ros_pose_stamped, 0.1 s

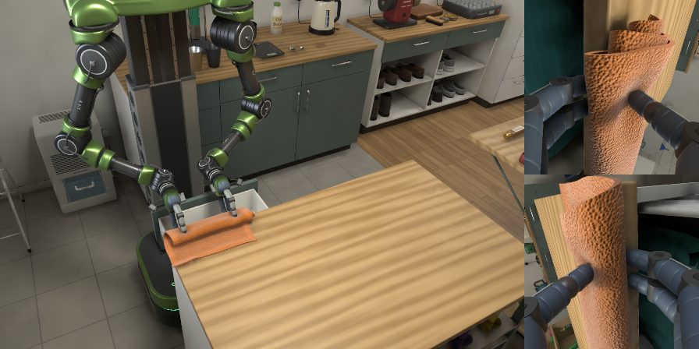R 380 -116 816, 85 -1 -52, -52 0 -85, 28, tips 0 -24 145, 12 20 146, -12 20 146. L 383 73 815, 86 -1 -52, 52 0 86, 28, tips 0 23 145, 12 -22 146, -12 -22 146. Base. Camera 1425 -376 1901, -69 37 -62, 46 89 2
right_pose: {position: {x: 0.3802, y: -0.1156, z: 0.8156}, orientation: {x: -0.616, y: 0.617, z: -0.349, w: 0.343}}
right_gripper: {position: 0.0277}
right_thumb: {thumb_x: 0.0000, thumb_y: -0.0244, thumb_z: 0.1454}
right_index: {index_x: 0.0115, index_y: 0.0204, index_z: 0.1465}
right_middle: {middle_x: -0.0115, middle_y: 0.0204, middle_z: 0.1465}
left_pose: {position: {x: 0.3828, y: 0.0733, z: 0.8153}, orientation: {x: 0.619, y: 0.613, z: 0.346, w: 0.349}}
left_gripper: {position: 0.0281}
left_thumb: {thumb_x: 0.0000, thumb_y: 0.0233, thumb_z: 0.1453}
left_index: {index_x: 0.0115, index_y: -0.0219, index_z: 0.1464}
left_middle: {middle_x: -0.0115, middle_y: -0.0218, middle_z: 0.1464}
base: {forward: 0.0000, left: 0.0000, turn_left: 0.000}

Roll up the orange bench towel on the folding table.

right_pose: {position: {x: 0.3815, y: -0.1156, z: 0.8178}, orientation: {x: -0.617, y: 0.622, z: -0.345, w: 0.337}}
right_gripper: {position: 0.0200}
right_thumb: {thumb_x: 0.0000, thumb_y: -0.0201, thumb_z: 0.1454}
right_index: {index_x: 0.0115, index_y: 0.0174, index_z: 0.1464}
right_middle: {middle_x: -0.0115, middle_y: 0.0175, middle_z: 0.1464}
left_pose: {position: {x: 0.3841, y: 0.0731, z: 0.8177}, orientation: {x: 0.621, y: 0.616, z: 0.341, w: 0.344}}
left_gripper: {position: 0.0201}
left_thumb: {thumb_x: 0.0000, thumb_y: 0.0183, thumb_z: 0.1453}
left_index: {index_x: 0.0115, index_y: -0.0179, index_z: 0.1464}
left_middle: {middle_x: -0.0115, middle_y: -0.0178, middle_z: 0.1464}
base: {forward: 0.0001, left: 0.0000, turn_left: 0.000}
